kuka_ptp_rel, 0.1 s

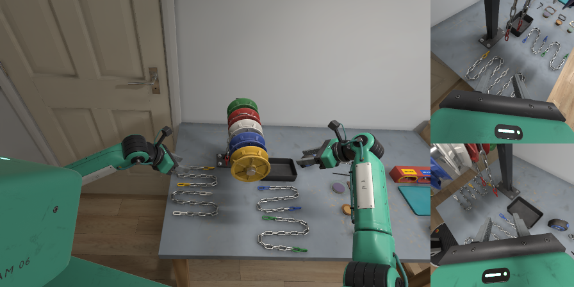R joints 51 40 -25 65 -91 85 -62, 745 -376 1013, 28 67 -69, 92 -38 0, 49. L joints 44 31 -53 109 -136 65 16, 630 44 962, 51 -49 -71, -70 -72 0, 49. Torso joints 687. Base. Camera 77 -187 1636, 71 15 -69, 25 -97 5

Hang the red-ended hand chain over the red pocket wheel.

END
